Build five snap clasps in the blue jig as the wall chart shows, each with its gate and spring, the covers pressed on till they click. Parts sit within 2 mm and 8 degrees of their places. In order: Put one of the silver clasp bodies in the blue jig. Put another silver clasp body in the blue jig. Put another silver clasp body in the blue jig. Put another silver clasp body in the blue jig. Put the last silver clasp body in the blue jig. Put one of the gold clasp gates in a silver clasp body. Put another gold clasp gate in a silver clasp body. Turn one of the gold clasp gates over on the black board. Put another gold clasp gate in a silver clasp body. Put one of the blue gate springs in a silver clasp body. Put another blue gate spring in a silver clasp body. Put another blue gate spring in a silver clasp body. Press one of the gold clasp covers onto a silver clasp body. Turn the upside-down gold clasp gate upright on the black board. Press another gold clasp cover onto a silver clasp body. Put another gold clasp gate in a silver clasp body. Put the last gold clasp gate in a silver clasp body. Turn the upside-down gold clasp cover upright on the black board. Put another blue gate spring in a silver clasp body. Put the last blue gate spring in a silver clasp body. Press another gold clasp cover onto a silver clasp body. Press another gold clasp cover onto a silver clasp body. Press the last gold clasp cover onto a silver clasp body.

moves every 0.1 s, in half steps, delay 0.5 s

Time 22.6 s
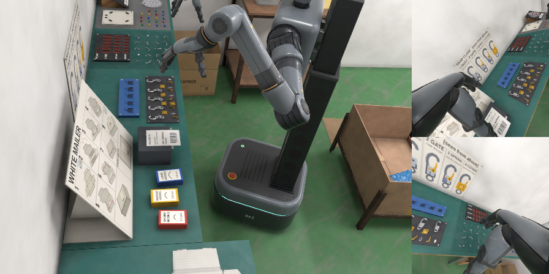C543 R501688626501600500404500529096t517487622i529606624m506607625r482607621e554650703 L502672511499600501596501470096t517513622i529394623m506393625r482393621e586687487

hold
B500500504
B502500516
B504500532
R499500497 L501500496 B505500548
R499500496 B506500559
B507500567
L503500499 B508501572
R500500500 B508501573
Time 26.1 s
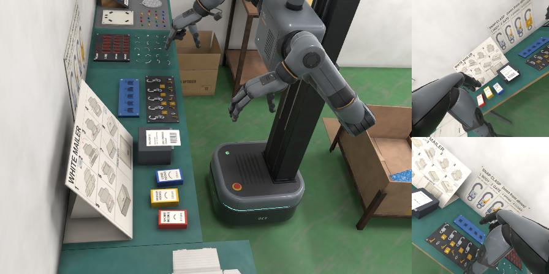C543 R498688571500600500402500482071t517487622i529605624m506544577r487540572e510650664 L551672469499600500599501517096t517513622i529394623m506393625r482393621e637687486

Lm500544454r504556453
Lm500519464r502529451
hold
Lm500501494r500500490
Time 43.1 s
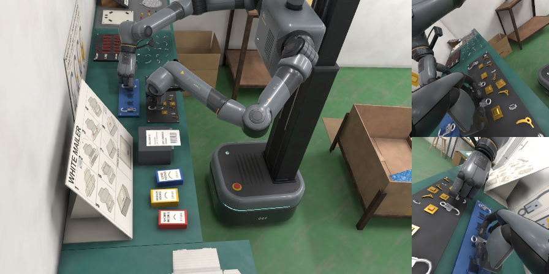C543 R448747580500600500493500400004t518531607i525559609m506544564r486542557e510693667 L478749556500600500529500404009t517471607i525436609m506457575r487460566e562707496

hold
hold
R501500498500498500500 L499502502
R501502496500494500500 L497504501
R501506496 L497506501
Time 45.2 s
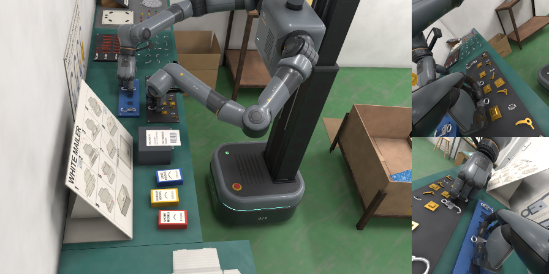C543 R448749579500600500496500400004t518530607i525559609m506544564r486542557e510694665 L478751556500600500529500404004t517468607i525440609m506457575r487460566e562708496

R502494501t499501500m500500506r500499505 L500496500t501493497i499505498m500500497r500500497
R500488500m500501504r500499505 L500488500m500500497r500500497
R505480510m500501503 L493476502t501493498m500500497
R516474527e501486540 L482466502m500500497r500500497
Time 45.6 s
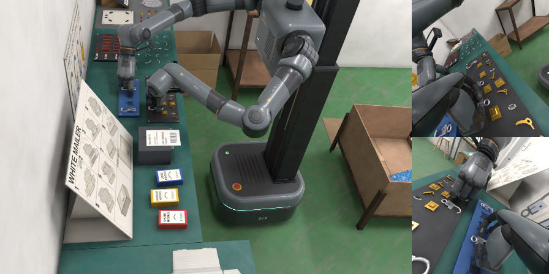C543 R448750579500600500496500400008t518528607i525562609m506544565r487542558e510694665 L478751556500600500529500404004t517470608i525441608m506457574r487460566e562708496

R536476544500498500500e509486568 L458466505
R556484559 L429474510i499506497m500500497r500499497
R570496562501498498500 L418486512
R574506557501498498500 L420498511m500500497r500499498
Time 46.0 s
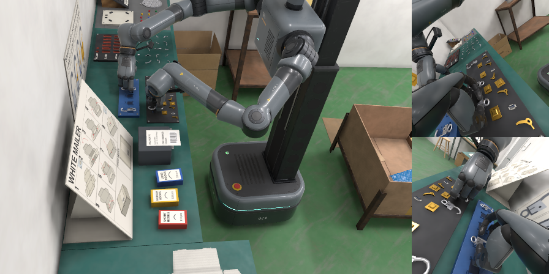C543 R448748579500600500496500400008t517528607i525564609m506543573r487540564e510693665 L478750556500600500529500404004t517469607i525441609m506456570r487460562e562708496

R567514546501496498500 L432508509
R554520533 L446514505
R535522520 L463516504m500499499r500499499
R520522511 L478516501
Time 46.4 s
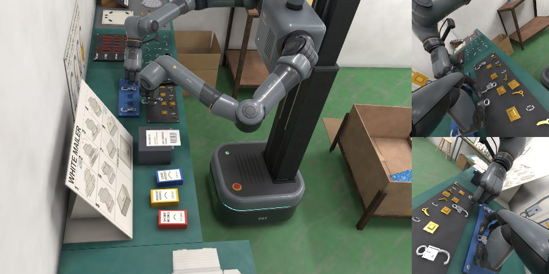C543 R455744587499600500497500400008t517529607i525564609m506544574r487540566e512691679 L469744557501600500529500404004t517469608i525441609m506456567r487459559e554705501

R507514504 L492512499
hold
R501502498 L500500500
hold
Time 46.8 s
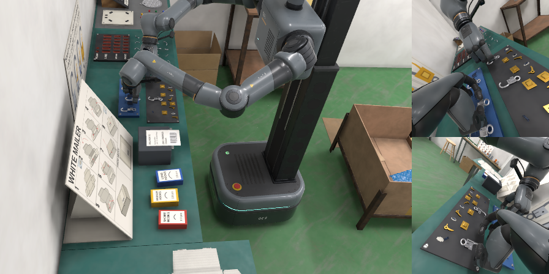C543 R469746598499600500499500400008t517529607i525564609m506544574r487540566e519692694 L454745559501600501528500404004t517469608i525441609m506456564r487459557e542701512

L500500500
hold
R502498501
hold
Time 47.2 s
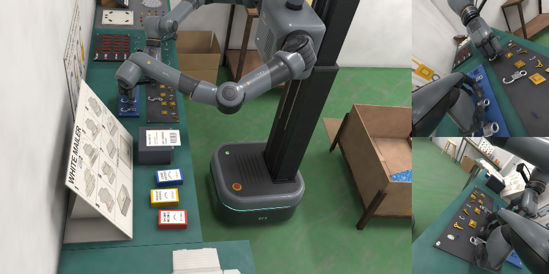C543 R471749599500600500499500400008t517529607i525564609m506544574r487540566e520693696 L451748559501600500528500404004t517469608i525441609m506455564r486458556e540701515

hold
hold
R497502501 L500502500500498500500
R497506501 L500504500500494500500
R500508500 L500506500
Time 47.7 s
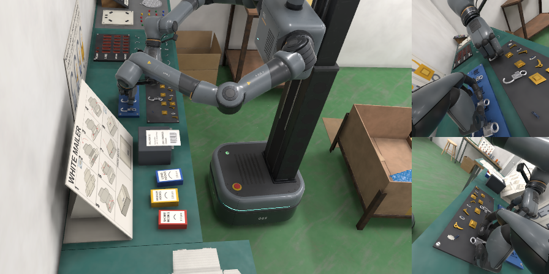C543 R471749599500600500499500400008t517529607i525564609m506544574r487540566e520693696 L451748559500600500529500404004t517469608i525441609m506455564r486458556e540701515

R500506500 L500508500
R500504500 L500506500
R500504500 L500504500
hold
hold
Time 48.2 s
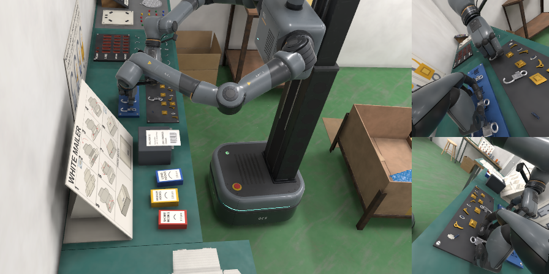C543 R471750599500600500499500400008t517529607i525564609m506544574r487540566e520693696 L451748559501600500531500405004t517469608i525441609m506455564r486458556e541701515

hold
hold
hold
Rt501504500i500495500 L500500500t501497499i500503499
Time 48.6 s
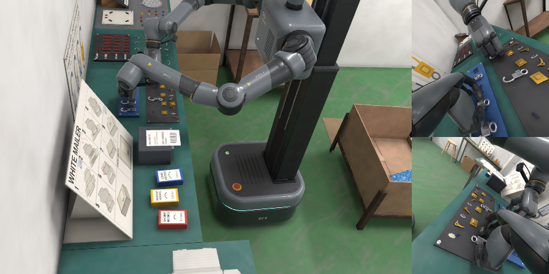C543 R471751599500600500499500400008t517529607i525564609m506544574r487540566e520694695 L451749559501600500531500405004t517469608i525441609m506455564r486458556e541702515

Lt500501500i500501500
Rt500504500 Li500499500
Rt500499500i500498500 Lt500502500i500498500
Rt500500499i500498499 Lt500503500i500496500
Rt501502498i500496497m500500498r500500498 Lt500502500i500496500m500501505r500501504
Rt501505498i500495497m500500497r500500497 Lm500501507r500502506
Lm500501509r500503507
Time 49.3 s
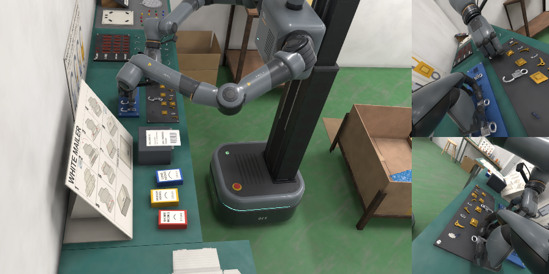C543 R471751599500600500499500400004t517531607i525560609m506544574r487540566e520694695 L451750559501600500531500405004t517469608i525441610m506455564r486458556e541702515

R500494500t501507498i500494498m500500497r500500497 L500496500m500500506r500501506
R500488500m500500497r500500497e499490504 L500488500m500500504r500500504
R494478500m500500497e496484501 L510478501r500499503
R482468498500502500500m500500497r500500497 L524472504500504500500
